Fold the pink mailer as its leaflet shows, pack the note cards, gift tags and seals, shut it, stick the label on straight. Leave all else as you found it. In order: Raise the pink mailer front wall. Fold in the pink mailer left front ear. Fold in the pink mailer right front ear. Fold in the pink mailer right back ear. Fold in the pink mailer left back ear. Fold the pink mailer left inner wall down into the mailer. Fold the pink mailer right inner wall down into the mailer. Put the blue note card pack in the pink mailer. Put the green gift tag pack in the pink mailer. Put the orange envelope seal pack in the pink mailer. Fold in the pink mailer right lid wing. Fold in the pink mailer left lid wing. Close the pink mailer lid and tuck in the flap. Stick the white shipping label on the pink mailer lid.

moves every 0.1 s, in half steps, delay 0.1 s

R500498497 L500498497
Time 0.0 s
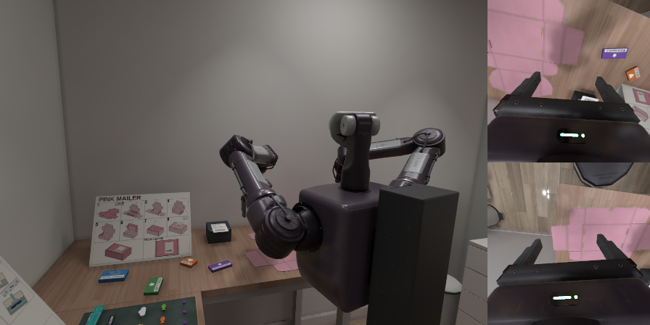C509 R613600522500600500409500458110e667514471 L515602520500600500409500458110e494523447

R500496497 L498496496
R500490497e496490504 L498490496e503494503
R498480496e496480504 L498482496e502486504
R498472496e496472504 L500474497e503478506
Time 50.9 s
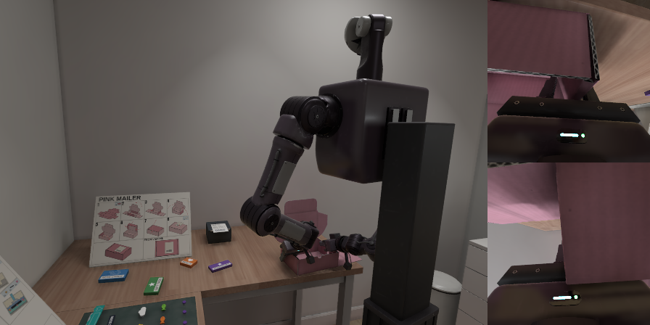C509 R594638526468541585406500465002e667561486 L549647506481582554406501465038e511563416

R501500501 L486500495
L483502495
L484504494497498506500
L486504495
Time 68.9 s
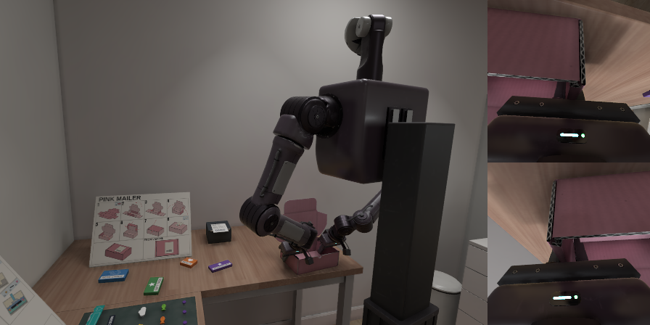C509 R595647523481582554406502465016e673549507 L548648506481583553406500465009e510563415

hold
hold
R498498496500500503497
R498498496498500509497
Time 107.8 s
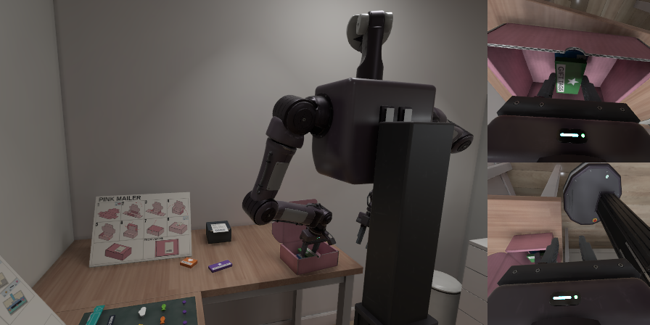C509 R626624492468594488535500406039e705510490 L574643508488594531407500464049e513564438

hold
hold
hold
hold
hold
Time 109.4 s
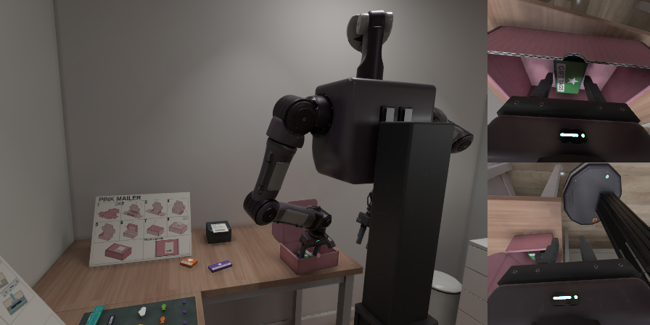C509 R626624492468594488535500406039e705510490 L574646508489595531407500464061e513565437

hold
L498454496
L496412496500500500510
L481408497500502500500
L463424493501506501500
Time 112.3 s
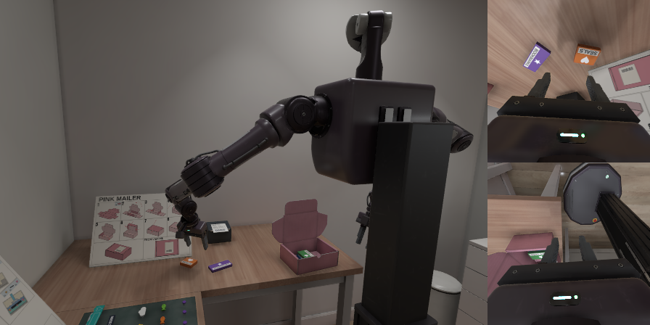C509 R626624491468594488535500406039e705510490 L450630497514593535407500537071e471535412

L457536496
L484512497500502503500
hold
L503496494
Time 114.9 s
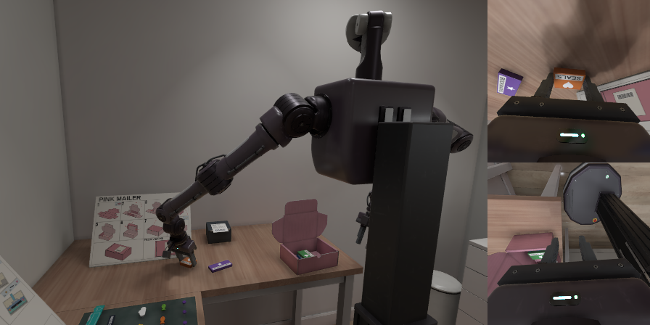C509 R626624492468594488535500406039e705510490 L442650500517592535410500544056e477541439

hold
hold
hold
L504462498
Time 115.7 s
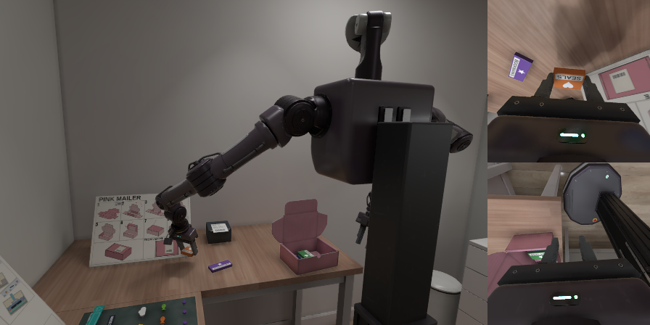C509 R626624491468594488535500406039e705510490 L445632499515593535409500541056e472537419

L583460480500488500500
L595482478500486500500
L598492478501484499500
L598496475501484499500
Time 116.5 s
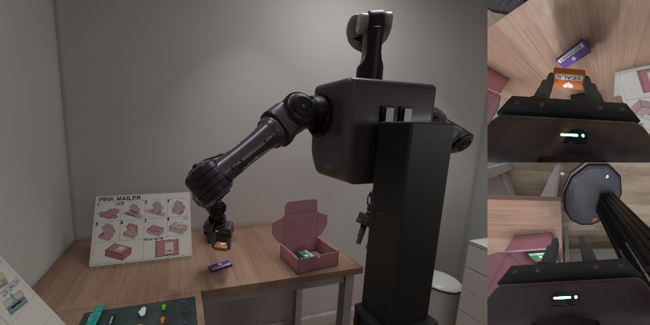C509 R626624491468594488535500406039e705510490 L479627491509592537403500523056e478536395

L499500499
hold
hold
L542498489500494500500
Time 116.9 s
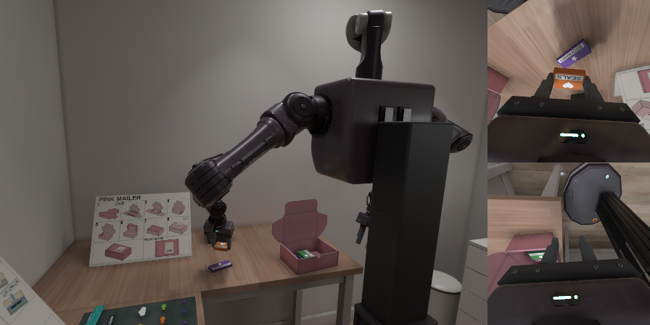C509 R626624492468594488535500406039e705510490 L479627492509592537403500523056e478536395

L584498482500486500500
L602498479500482500500
L603498485500482500500
L600498491500482500500
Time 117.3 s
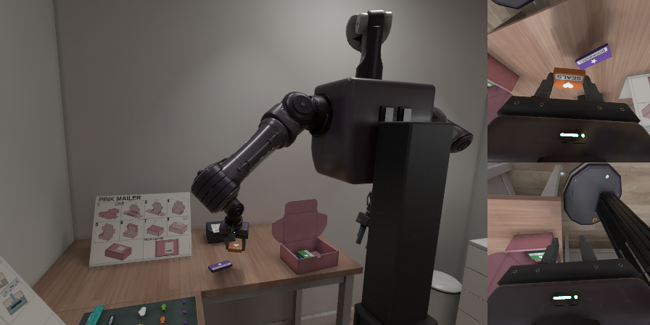C509 R626624491468594488535500406039e705510490 L496627488505593538401500513056e482538390

L599498495500484500500
L598498502500484500500
L598498505501482499500
L597498512503482500500
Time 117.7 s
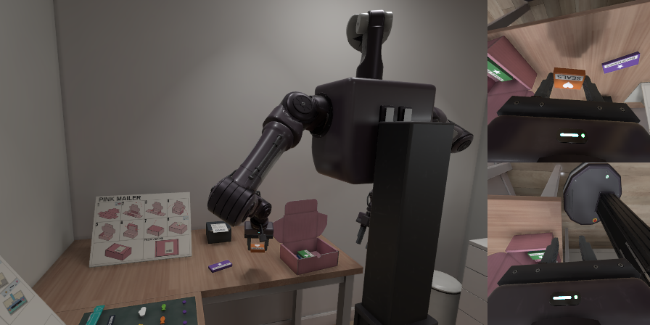C509 R626624492468594488535500406039e705510490 L518626488500593538400500499056e492545388

L597498518501484501500
L595498524500484500500
L592500529500482500500
L591498534500482500500
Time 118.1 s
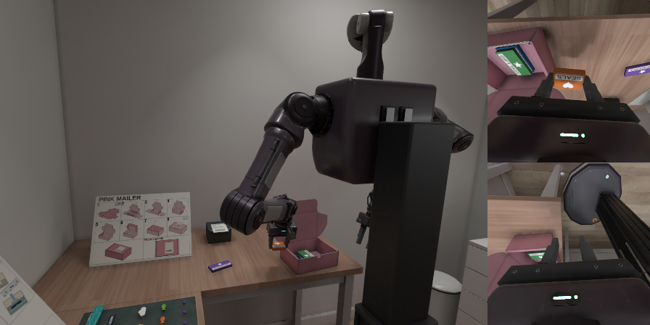C509 R626624492468594488535500406039e705510490 L540626493495593537401500486056e498553394

L590498535501484499500
L590498535501484499500e527532611
L590500535500484500500
L590506538500484500500
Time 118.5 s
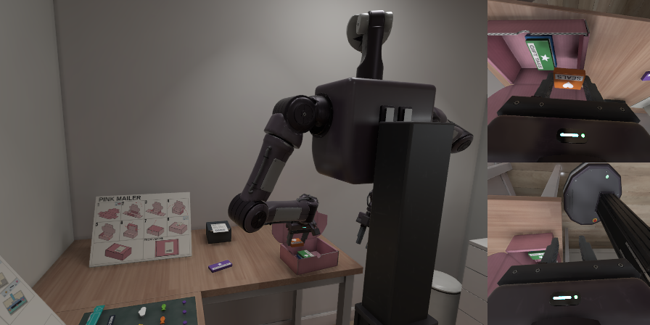C509 R626624492468594488535500406039e705510490 L560626502490592537404500473056e502562417

L585520534501484499500
L552550520
L517574502500498500500
L498564493
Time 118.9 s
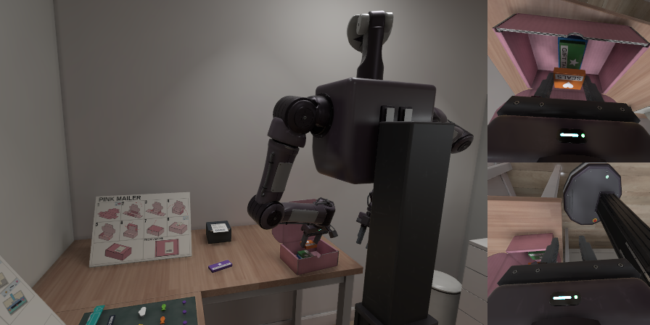C509 R627624492468594488535500406039e705510490 L574635509486592536407500464056e516566433

L494538495
L497518497
hold
hold
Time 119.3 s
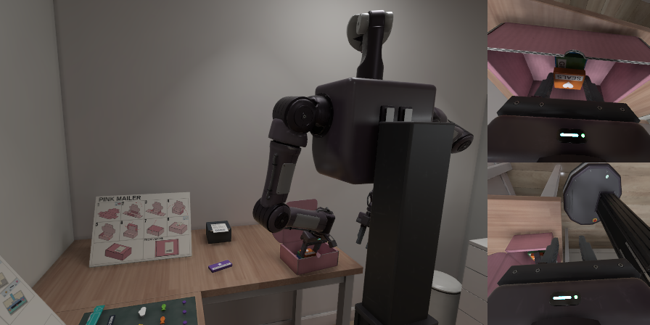C509 R626624491468594488535500406039e705510490 L574642508486592536406500465056e521567430

hold
hold
hold
L496498496
L494498497
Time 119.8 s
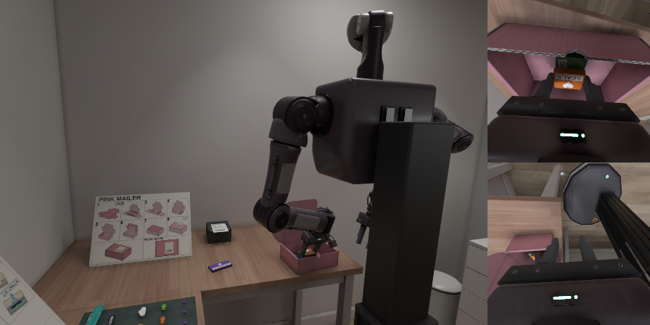C509 R626624492468594488535500406039e705510490 L574642508486592536406500465056e521567430

hold
hold
L498500496
hold
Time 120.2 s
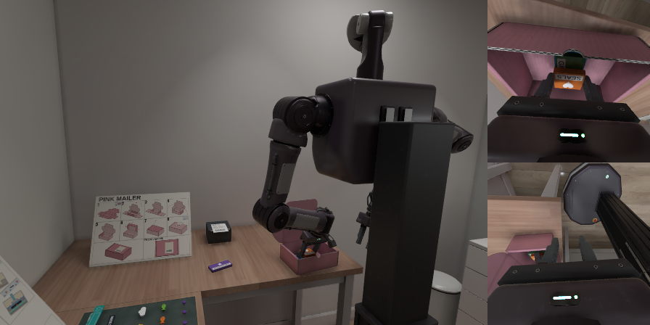C509 R626624492468594488535500406039e705510490 L573642508486592536406500465056e520567429

L500498497500500500512
L499498499
hold
hold
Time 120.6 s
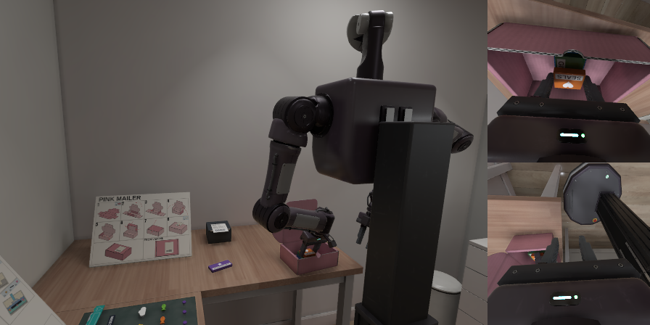C509 R626624492468594488535500406039e705510490 L573642508486592536406500465065e520567429

hold
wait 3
R495494509499500504525 L500454497
R493492520496500510500 L500414497501502499472
R491492525495500512500 L490414496504510498500
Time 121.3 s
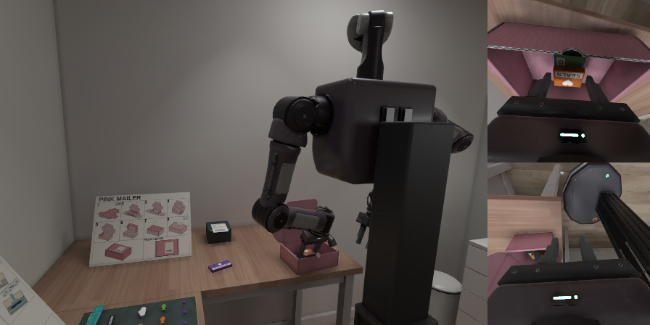C509 R626624492467593487535500406039e705510490 L574638508486592536406500465068e519567430

R491492525495500512500 L476434494507522501500
R490490523496500510500 L468456490511530502500
R491490522498500511500 L467474489513532501500
R491490522496500513500 L467482489513532501500e448480450
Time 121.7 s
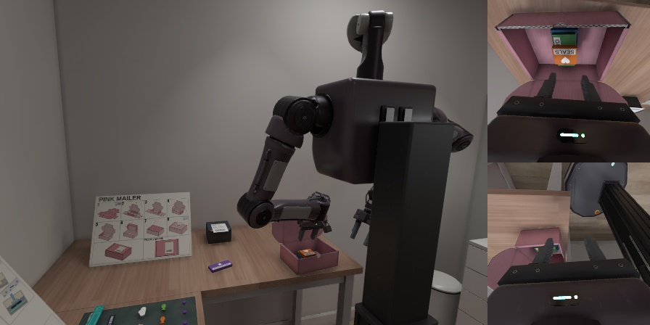C509 R624622499458589484535500407064e705509490 L569623507493590543402501482040e504563426

R493490523495500512500 L467482489513532501500
R491490525496500510500 L467482492513532501500
R491490525496500510500 L467484492513534501500
R491490525495500512500 L467484489514534499500
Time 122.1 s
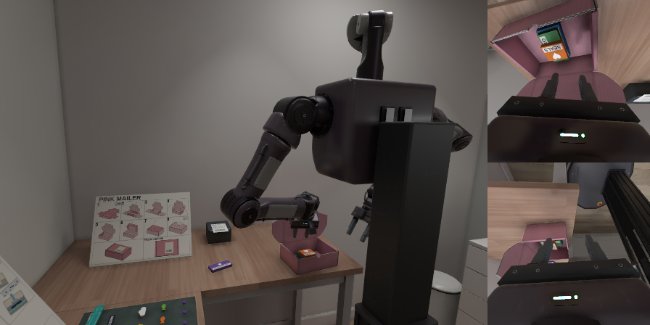C509 R622620504451585481535500406064e705509491 L562620505503586551400501504040e495558417

R490490523496500513500 L467482486514532499500
R490490523498500511500 L467482486513532501500
R493490523496500510500 L468484487513534501500
R493490523495500512500 L468484487513534501500
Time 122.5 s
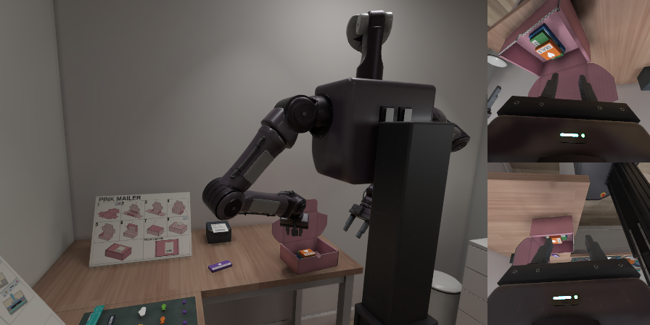C509 R621618510443580479536500407064e704510492 L555616503517580557404499529040e484549410

R491490525496500513500 L468484487513532501500
R490490526498500511500 L468482487513532501500
R491490527496500510500 L468482487513532501500
R491492527495500512500 L468484485513532501500
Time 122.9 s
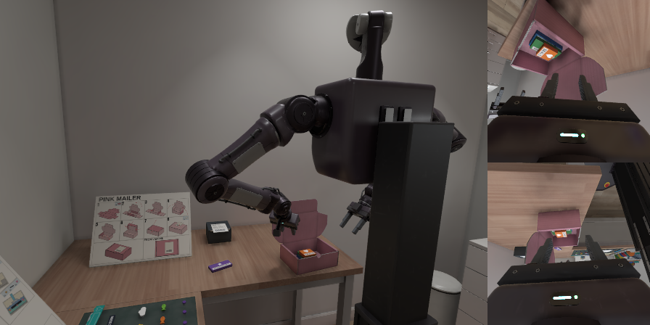C509 R619616516436573476536500407064e702511494 L548612500531575558415494553040e473536408

R490492529495500512500 L468484485513534501500
R489494530496500510500 L468482485513534501500
R487496532498500509500 L468482485513532501500
R490496532499500507500 L468484487514532499500
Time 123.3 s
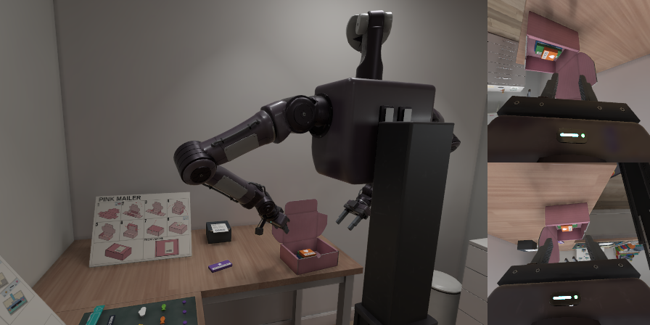C509 R617615523431567473536500407064e699514497 L541609497545570556431488572040e466524407

R490498532497500506500 L468484487513534498500
R489500530499500504500 L471480490510534498500
R489500530499500504500 L475474501507532495500
R489502530 L490464526499528489500
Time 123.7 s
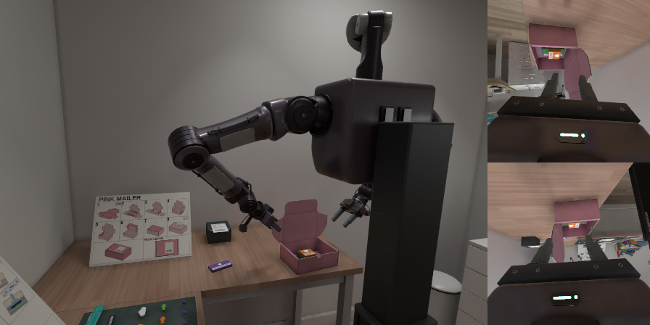C509 R614615530427563472536500407064e695517501 L534605495559564548451481585040e463516408

R487504532500500503500e473506524 L505456551489520485500
R487504532500500503500 L522450568481512480500
R489502533 L532456572476506479500
R490502532497500503500 L544486553484502488500
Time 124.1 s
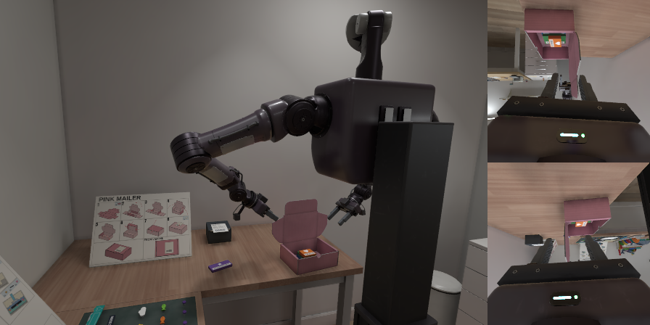C509 R611615538426561472536500407064e690519506 L534596505573559534464492593040e464522416

R490502529499500504500 L554518530
R489502527 L557532517e523540537
R489502527500502503500 L556530516
R489502530 L555532517
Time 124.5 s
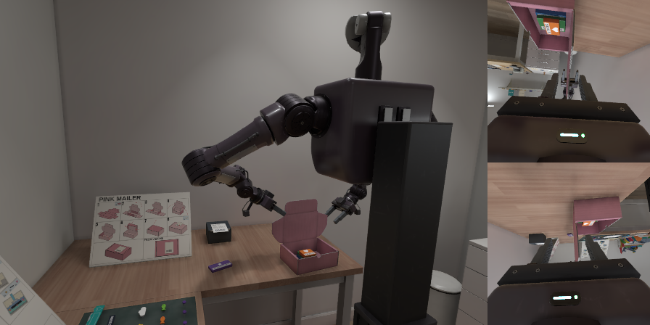C509 R609616545425559471536500407064e684521510 L545597515577557529465500594040e469533427

R487502529499500501500 L552530517
R492502517 L532518510
R497500503
hold
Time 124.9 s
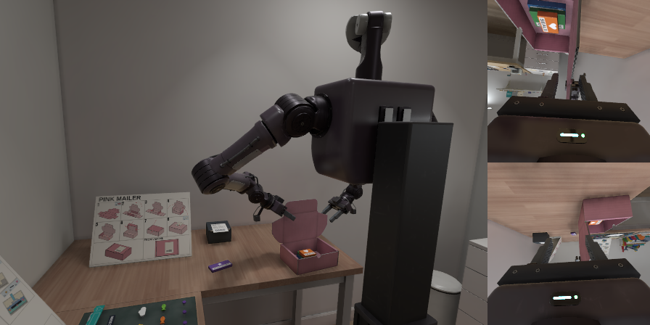C509 R607617551424558471536500407064e678523514 L556604519577557529465500594040e474539432

R500496494501500501500 L500498494500500500460
hold
hold
hold
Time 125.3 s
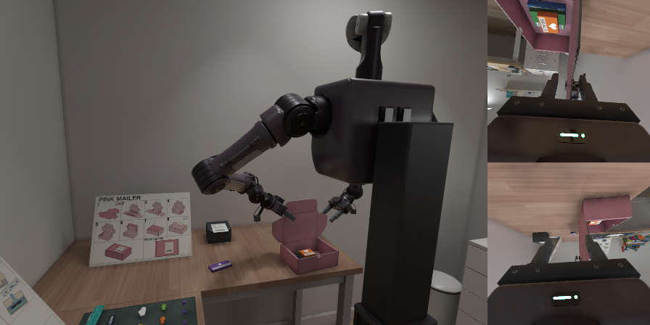C509 R607617551423557471536500407064e678523513 L556603518577557529465500593040e474539432

hold
hold
hold
hold
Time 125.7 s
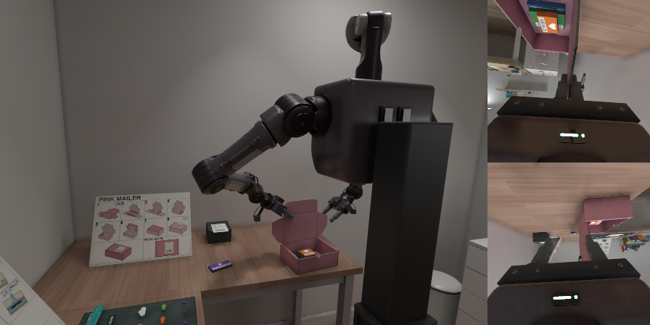C509 R607617551423557471536500407064e678523514 L556604519577557529465500594002e474539432

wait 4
L501500499
R497498497
hold
R500500497
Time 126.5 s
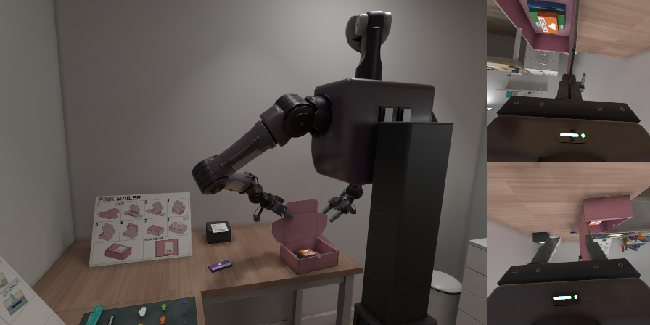C509 R606617551423557471536500407064e678523514 L556604519577557529465500594002e474539433

hold
R494500495
R466506480
R441512460
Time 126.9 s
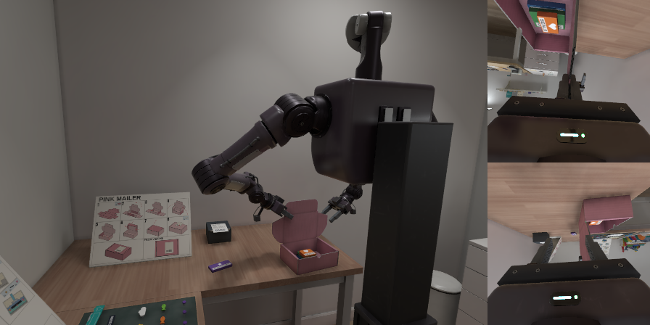C509 R606617551423557471536500407064e678523514 L556604519577557529465500594002e474539433

R457508443
R487500434
R491498432
R473498432
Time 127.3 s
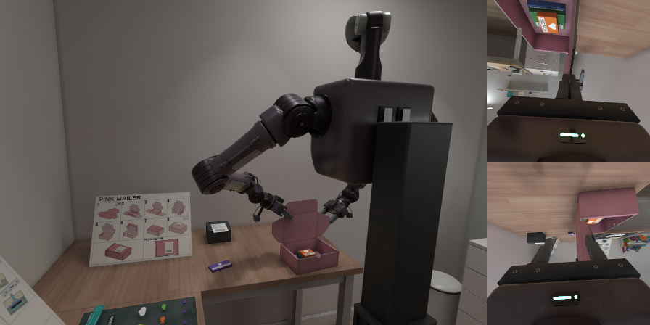C509 R598619539424558471535500407064e683525508 L556604518577557528466500594002e474539433

R453498444
R440498462
R433498485e465514517
R434498505500500500460
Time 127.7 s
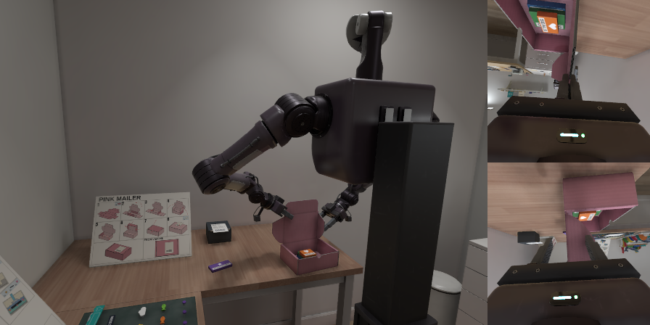C509 R587619529424558471536500407065e681528508 L556604518577557529465501594002e474539433

R455498505500500500460
R481498494500500500460
R497498489
R504498487
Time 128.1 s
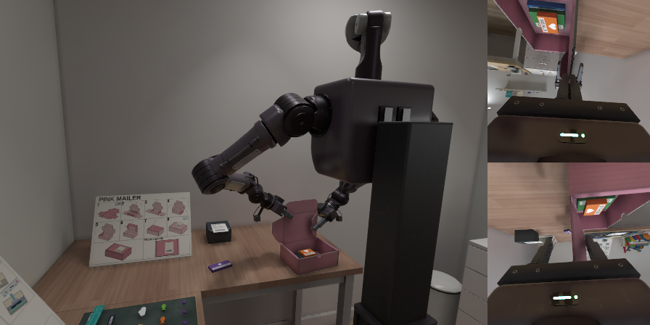C509 R579619529424558470536500407064e678529510 L556604519577557529464501593002e474539433

R505498491500502500460
R504500493500502500467
hold
hold
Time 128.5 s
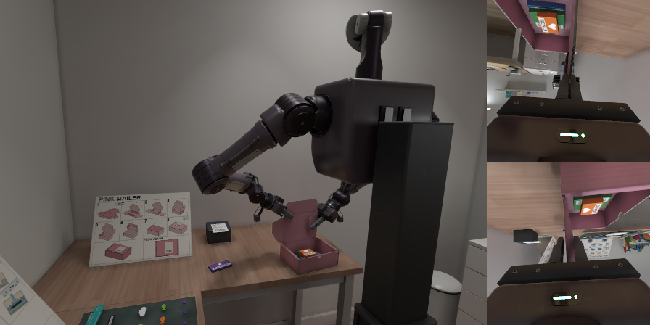C509 R580619527424558471535500406011e679529509 L556604519577557529464500593002e474539432

hold
L503500497500498500540
R501500501500502500497 L501500496500498500540
L501500499500500500540
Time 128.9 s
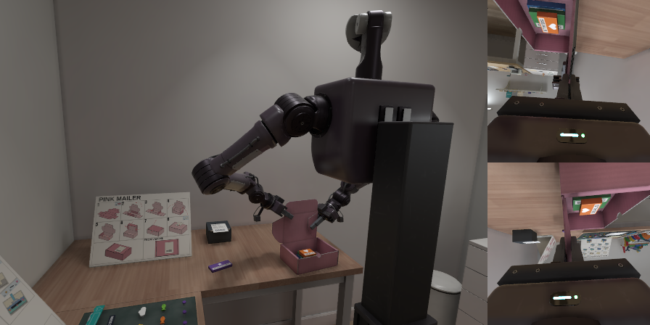C509 R580619527424558470536500407008e679529509 L556604519577557529464500593002e474539433

L501500499500500500540
L500496500500500500540
L500498497500500500533
hold
